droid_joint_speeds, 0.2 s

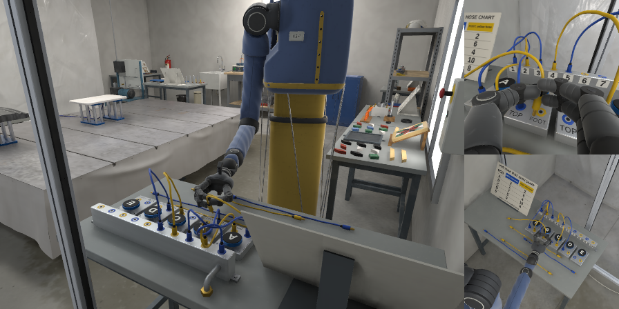R joints -14 4 4 103 3 -6 95, 747 -336 96, 99 -10 -12, -10 -100 0, 0, tips 0 -13 159, 15 2 157, -15 10 161. Torso joints 925. Base. Camera 1641 -108 605, -93 -15 -34, -16 99 0

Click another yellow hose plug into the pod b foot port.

[0.11, -0.01, 0.01, -0.14, 0.01, 0.08, 0.00, 1.00, 0.000, 0.000, 0.000, 0.000, 0.000, 0.000, 0.000, 0.000, 0.000, 0.000, 0.000, 0.000, 0.00]
